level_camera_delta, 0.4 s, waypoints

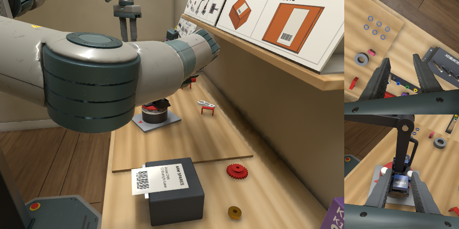R -38 297 723, -41 66 63, 84 0 55, 39. L -192 226 1088, 0 100 0, -77 0 64, 47. Camera 433, 0 47 88, 100 0 0

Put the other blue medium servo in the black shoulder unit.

R499515501502498501488 L500500500
